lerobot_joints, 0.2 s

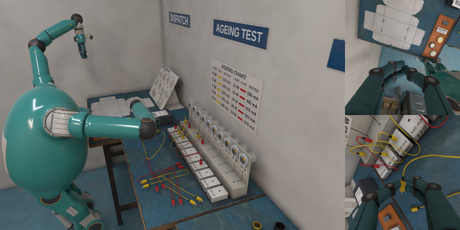R joints 82 54 -71 115 49 -76 -128, 533 -107 105, 54 7 -84, -71 -51 -50, 6, tips 0 -12 145, 12 11 147, -12 12 146. L joints 22 131 8 75 -52 112 -91, 330 511 467, 0 0 -100, 0 -100 0, 0, tips 0 6 145, 12 -3 146, -12 -3 146. Torso joints 461. Base. Camera -40 -1202 824, 47 76 -45, 84 -54 -3
{"right_j1.pos": 82.4, "right_j2.pos": 54.0, "right_j3.pos": -70.8, "right_j4.pos": 115.2, "right_j5.pos": 48.9, "right_j6.pos": -76.4, "right_j7.pos": -128.3, "right_grip.pos": 5, "right_thumb_x.pos": 0.0, "right_thumb_y.pos": -11.7, "right_thumb_z.pos": 144.7, "right_index_x.pos": 11.5, "right_index_y.pos": 11.0, "right_index_z.pos": 146.6, "right_middle_x.pos": -11.5, "right_middle_y.pos": 11.7, "right_middle_z.pos": 146.3, "left_j1.pos": 21.6, "left_j2.pos": 131.1, "left_j3.pos": 7.5, "left_j4.pos": 74.5, "left_j5.pos": -52.2, "left_j6.pos": 112.3, "left_j7.pos": -91.1, "left_grip.pos": 0, "left_thumb_x.pos": 0.0, "left_thumb_y.pos": 5.8, "left_thumb_z.pos": 144.8, "left_index_x.pos": 11.5, "left_index_y.pos": -3.0, "left_index_z.pos": 146.4, "left_middle_x.pos": -11.5, "left_middle_y.pos": -3.0, "left_middle_z.pos": 146.4, "t1.pos": 460.6, "forward.pos": 0.0, "left.pos": 0.0, "turn_left.pos": 0.0}

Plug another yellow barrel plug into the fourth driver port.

{"right_j1.pos": 81.5, "right_j2.pos": 60.1, "right_j3.pos": -75.0, "right_j4.pos": 120.2, "right_j5.pos": 35.4, "right_j6.pos": -71.0, "right_j7.pos": -136.8, "right_grip.pos": 0, "right_thumb_x.pos": 0.0, "right_thumb_y.pos": -4.7, "right_thumb_z.pos": 141.7, "right_index_x.pos": 11.5, "right_index_y.pos": 4.7, "right_index_z.pos": 144.3, "right_middle_x.pos": -11.5, "right_middle_y.pos": 5.5, "right_middle_z.pos": 144.1, "left_j1.pos": 21.6, "left_j2.pos": 131.1, "left_j3.pos": 7.5, "left_j4.pos": 74.5, "left_j5.pos": -52.2, "left_j6.pos": 112.3, "left_j7.pos": -91.1, "left_grip.pos": 0, "left_thumb_x.pos": 0.0, "left_thumb_y.pos": 3.8, "left_thumb_z.pos": 143.9, "left_index_x.pos": 11.5, "left_index_y.pos": -1.6, "left_index_z.pos": 145.9, "left_middle_x.pos": -11.5, "left_middle_y.pos": -1.6, "left_middle_z.pos": 145.9, "t1.pos": 460.6, "forward.pos": 0.0, "left.pos": -0.1, "turn_left.pos": 0.0}
